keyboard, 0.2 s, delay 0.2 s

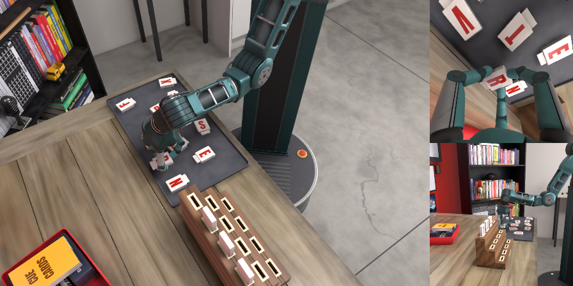R -153 795 557, 0 100 0, 86 0 -51, 35, tips 0 -28 152, 17 10 149, -26 15 152. Base. Camera 1587, -1 79 61, 100 1 0

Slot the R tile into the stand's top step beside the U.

> d11 r11 s7 k8 e2 j4 x15
